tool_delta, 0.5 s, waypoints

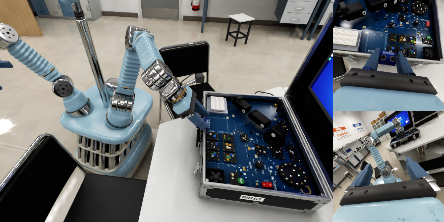R -607 367 595, 100 7 5, 3 29 -96, 94. L 118 470 455, 68 72 -14, -20 0 -98, 48. Camera 602, -1 68 73, 100 2 0

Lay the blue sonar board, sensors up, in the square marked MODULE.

R500500500500500500500 L522450524504500496494
